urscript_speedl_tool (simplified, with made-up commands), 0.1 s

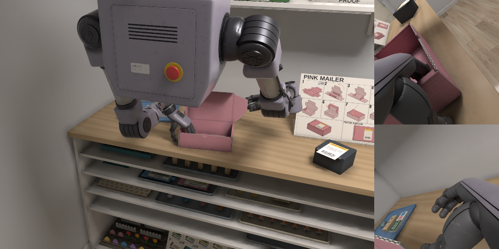R 280 587 1409, -92 36 12, 13 0 99, 52, tips 15 13 124, 24 80 126, 5 80 125, -14 81 121, -35 82 109. L -18 715 1295, -1 100 1, -97 -1 24, 48, tips 15 -16 124, 23 -79 125, 5 -78 125, -14 -78 122, -35 -79 109. Base. Camera 1593, 0 44 90, 100 -1 0

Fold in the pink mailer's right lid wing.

right: speedl(in_tool([0.000, 0.000, 0.000, 0.00, 0.00, 0.00]), a=5)
right: rq_move(115)
right: set_thumb([0.000, 0.000, 0.000])
right: set_index([0.000, 0.000, 0.000])
right: set_middle([0.000, 0.000, 0.000])
right: set_ring([0.000, 0.000, 0.000])
right: set_little([0.000, 0.000, 0.000])
left: speedl(in_tool([0.000, 0.000, 0.000, 0.00, 0.00, 0.00]), a=5)
left: rq_move(118)
left: set_thumb([0.000, 0.000, 0.000])
left: set_index([0.000, 0.000, 0.000])
left: set_middle([0.000, 0.000, 0.000])
left: set_ring([0.000, 0.000, 0.000])
left: set_little([0.000, 0.000, 0.000])
set_base([0.000, 0.000, 0.00])
